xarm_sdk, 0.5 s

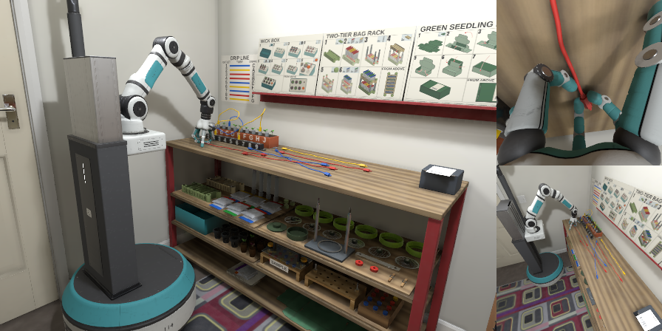R 573 147 786, -8 13 -99, -52 84 15, 23, tips 0 -18 132, 113 -37 129, 12 16 134, -12 16 134, -111 -36 131. Base. Camera -622 -1312 1173, 71 65 -27, 68 -74 2
arm.set_servo_cartesian([573.3, 146.6, 786.2, 171.1, -0.1, -148.6])
arm.set_gripper_position(125)
arm.move_thumb(0.0, -18.2, 132.3)
arm.move_index(113.0, -36.9, 128.5)
arm.move_middle(12.2, 16.1, 133.7)
arm.move_ring(-12.3, 16.2, 133.7)
arm.move_little(-111.2, -35.9, 130.8)
base.move(0.0, 0.0, 0.0)

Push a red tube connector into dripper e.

arm.set_servo_cartesian([574.4, 145.9, 831.5, 164.1, 0.1, -148.1])
arm.set_gripper_position(42)
arm.move_thumb(0.0, -17.0, 131.5)
arm.move_index(112.8, -36.7, 128.6)
arm.move_middle(1.2, 13.0, 127.6)
arm.move_ring(-2.3, 14.2, 129.7)
arm.move_little(-113.0, -36.9, 129.6)
